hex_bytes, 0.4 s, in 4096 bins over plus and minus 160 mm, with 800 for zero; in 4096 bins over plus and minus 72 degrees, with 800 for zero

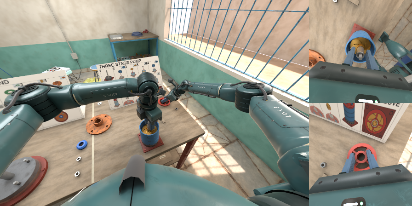R 72 497 567, -56 77 31, 49 1 87, 35. L -22 387 273, 0 100 0, 58 0 -81, 32. Base. Camera 528, 0 68 73, 100 0 0

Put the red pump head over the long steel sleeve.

85F7F9749800800800C367877F8769800800800B58800800800
